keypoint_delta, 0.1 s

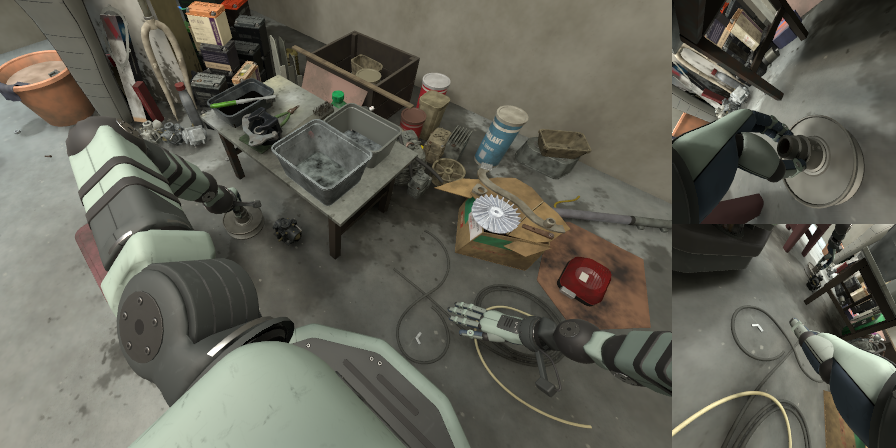R 338 703 156, 5 100 -3, -78 6 62, 24, tips 47 87 63, 22 118 84, 4 129 86, -15 122 81. L -303 729 540, 0 100 1, 30 1 -96, 29, tips 13 -17 105, 20 -59 105, 5 -57 106, -8 -36 47. Head 43 56. Camera 803, 0 83 56, 100 0 0

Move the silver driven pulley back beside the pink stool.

R500500500504500497497500502t500500500i500503496m500500500r500499500 L500501500502499494499499503t500500499i500499500m500500499r500500500
